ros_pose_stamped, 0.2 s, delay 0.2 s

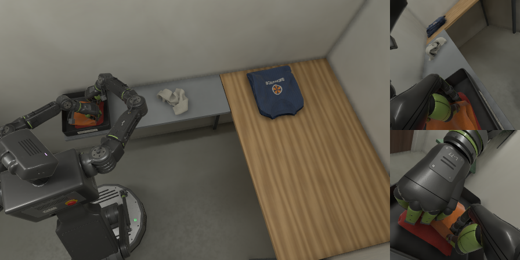R 547 -227 49, 0 1 -100, 24 97 1, 0, tips 20 33 124, 21 48 125, 6 45 124, -13 47 122, -28 49 110. L 441 -202 47, 1 1 -100, 14 99 1, 0, tips 11 -38 124, 21 -50 125, 4 -52 127, -13 -48 122, -28 -49 110. Base. Camera -442 -380 1477, 38 -21 -90, -39 -92 5
right_pose: {position: {x: 0.5467, y: -0.2269, z: 0.0490}, orientation: {x: -0.122, y: -0.993, z: -0.003, w: 0.002}}
right_gripper: {position: 0.0000}
right_thumb: {thumb_x: 0.0197, thumb_y: 0.0331, thumb_z: 0.1239}
right_index: {index_x: 0.0211, index_y: 0.0482, index_z: 0.1250}
right_middle: {middle_x: 0.0064, middle_y: 0.0452, middle_z: 0.1244}
right_ring: {ring_x: -0.0125, ring_y: 0.0469, ring_z: 0.1218}
right_little: {little_x: -0.0277, little_y: 0.0491, little_z: 0.1095}
left_pose: {position: {x: 0.4413, y: -0.2022, z: 0.0472}, orientation: {x: 0.068, y: 0.998, z: 0.004, w: 0.003}}
left_gripper: {position: 0.0000}
left_thumb: {thumb_x: 0.0107, thumb_y: -0.0382, thumb_z: 0.1235}
left_index: {index_x: 0.0210, index_y: -0.0499, index_z: 0.1253}
left_middle: {middle_x: 0.0037, middle_y: -0.0518, middle_z: 0.1267}
left_ring: {ring_x: -0.0129, ring_y: -0.0477, ring_z: 0.1220}
left_little: {little_x: -0.0278, little_y: -0.0490, little_z: 0.1097}
base: {forward: 0.0000, left: 0.0000, turn_left: 0.000}

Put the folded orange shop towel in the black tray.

right_pose: {position: {x: 0.5483, y: -0.2320, z: 0.0484}, orientation: {x: -0.126, y: -0.992, z: -0.002, w: -0.001}}
right_thumb: {thumb_x: 0.0194, thumb_y: 0.0649, thumb_z: 0.1089}
right_index: {index_x: 0.0189, index_y: 0.0287, index_z: 0.1154}
right_middle: {middle_x: 0.0049, middle_y: 0.0375, middle_z: 0.1199}
right_ring: {ring_x: -0.0125, ring_y: 0.0475, ring_z: 0.1217}
right_little: {little_x: -0.0276, little_y: 0.0490, little_z: 0.1095}
left_pose: {position: {x: 0.4396, y: -0.2026, z: 0.0441}, orientation: {x: 0.072, y: 0.997, z: 0.004, w: 0.003}}
left_thumb: {thumb_x: 0.0195, thumb_y: -0.0724, thumb_z: 0.1066}
left_index: {index_x: 0.0190, index_y: -0.0313, index_z: 0.1163}
left_middle: {middle_x: 0.0049, middle_y: -0.0389, middle_z: 0.1200}
left_ring: {ring_x: -0.0120, ring_y: -0.0433, ring_z: 0.1194}
left_little: {little_x: -0.0277, little_y: -0.0487, little_z: 0.1096}
base: {forward: 0.0000, left: 0.0002, turn_left: 0.000}
